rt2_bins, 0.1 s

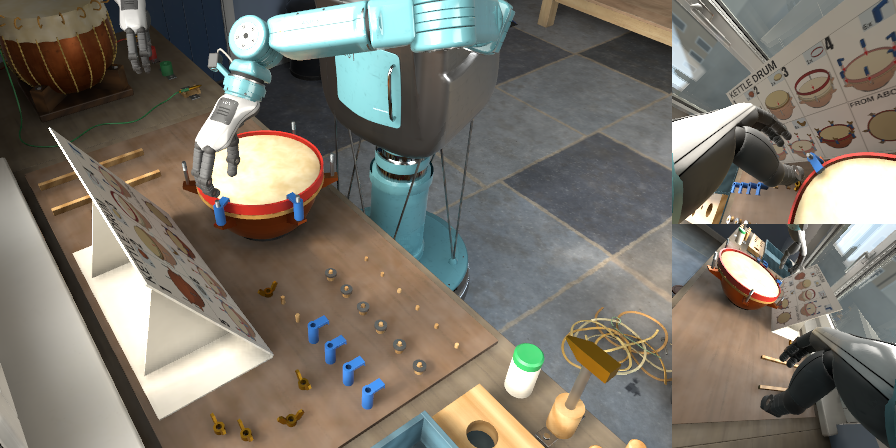R 499 -330 212, 0 0 -100, 62 79 0, 60, tips 15 9 124, 21 84 125, 4 84 125. L 637 122 206, 6 -1 -100, -94 -33 -5, 44, tips 15 -17 125, 24 -76 126, 6 -76 126. Base. Camera 1046 800 790, -52 -53 -67, -71 71 -1

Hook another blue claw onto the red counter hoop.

0 128 128 128 128 128 128 96 128 128 128 128 128 128 128 128 128 129 146 124 129 129 117 139 128 128 128 128 128 128 128 128 128 128 128 128
